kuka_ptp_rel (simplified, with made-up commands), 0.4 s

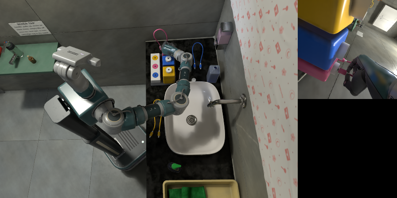R joints 70 20 -87 60 -19 48 3, 641 135 178, 58 77 -26, -80 61 0, 0, tips 16 38 106, 19 54 108, 6 46 63, -10 44 56, -22 42 51. Torso joints 686. Base. Camera 82 -538 1348, 17 35 -92, 77 -63 -10

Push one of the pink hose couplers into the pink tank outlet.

PTP_REL {A1 -0.13, A2 0.19, A3 0.06, A4 -0.03, A5 0.01, A6 0.21, A7 -0.17}
SET_base({forward -0.2, left -0.1, turn_left 0.05})
